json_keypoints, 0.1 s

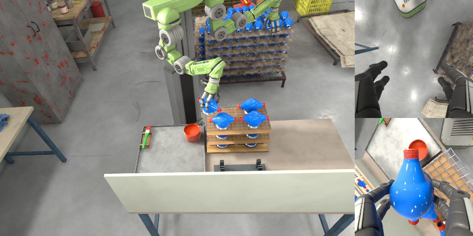R 447 -266 342, 3 -33 -94, -9 94 -33, 72, tips 20 -45 146, 18 43 146, -18 43 146, -18 -46 146. L 263 645 373, 1 -1 -100, -87 50 -1, 111, tips 18 64 147, 18 -64 146, -18 -64 147, -18 64 147. Base. Camera 1197 -1039 1396, -56 39 -73, 67 73 -12
{"right": {"points": [442.7, -225.9, 455.2, 450.9, -308.8, 357.3, 442.3, -222.4, 326.7], "thumb": [19.6, -45.3, 146.4], "index": [18.4, 42.7, 146.2], "middle": [-18.4, 42.9, 146.3], "ring": [-18.4, -45.8, 146.2]}, "left": {"points": [262.0, 645.5, 492.8, 205.9, 677.8, 372.2, 319.6, 611.9, 373.3], "thumb": [18.1, 63.6, 146.6], "index": [18.4, -63.8, 146.4], "middle": [-18.4, -63.7, 146.8], "ring": [-18.4, 63.8, 146.7]}, "base": [0.0, 0.0, 0.000]}

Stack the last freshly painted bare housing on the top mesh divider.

{"right": {"points": [442.5, -203.5, 462.1, 462.5, -277.5, 361.9, 443.2, -207.1, 336.1], "thumb": [18.9, -9.1, 137.8], "index": [20.4, -11.3, 125.2], "middle": [-16.4, -12.1, 125.3], "ring": [-16.4, 10.2, 126.2]}, "left": {"points": [261.6, 645.2, 492.7, 205.4, 677.8, 372.2, 319.4, 611.7, 373.2], "thumb": [18.0, 63.8, 146.5], "index": [18.4, -64.2, 146.4], "middle": [-18.4, -64.0, 146.7], "ring": [-18.4, 64.1, 146.6]}, "base": [-0.1, 0.1, 0.000]}
